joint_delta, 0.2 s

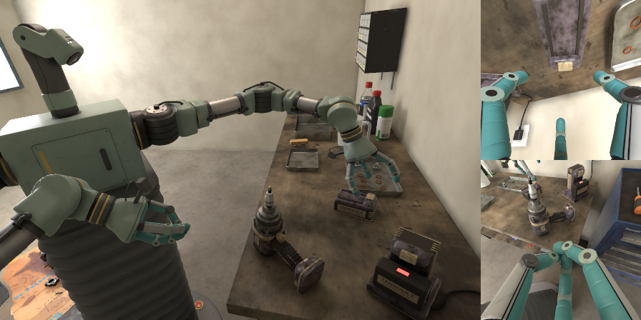R joints 76 15 -80 137 -160 82 -25, 348 150 214, 27 76 -59, 65 -60 -47, 3, tips 0 -3 144, 11 -11 144, 8 6 138. L joints 79 95 -84 79 -112 68 108, 403 733 136, 42 19 -89, -73 66 -20, 112, tips 0 64 146, 56 -32 146, -55 -32 147. Torso joints 423. Camera 803 83 596, -79 40 -45, 50 86 -11

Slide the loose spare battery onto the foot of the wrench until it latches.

R499501500499501499499497t500499500i490506498m487500507 L481503472482536442543501t500501500i500500500m501500499
